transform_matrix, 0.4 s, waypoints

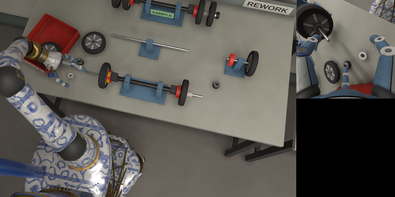R 408 117 69, -2 -70 -71, 3 71 -70, 131, tips 0 -74 147, 64 37 146, -64 37 147. Base. Camera -40 -314 1293, 30 6 -95, 19 -98 0
matrix: -0.999 0.030 -0.020 0.408 0.036 0.710 -0.703 0.117 -0.007 -0.704 -0.710 0.069; gripper: 0.131; thumb: 0.000 -0.074 0.147; index: 0.064 0.037 0.146; middle: -0.064 0.037 0.147
base: 0.000 0.000 0.000

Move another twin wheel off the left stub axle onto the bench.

matrix: -0.999 0.016 -0.034 0.412 0.037 0.306 -0.951 0.098 -0.005 -0.952 -0.307 0.081; index: 0.063 0.037 0.146; middle: -0.064 0.036 0.147
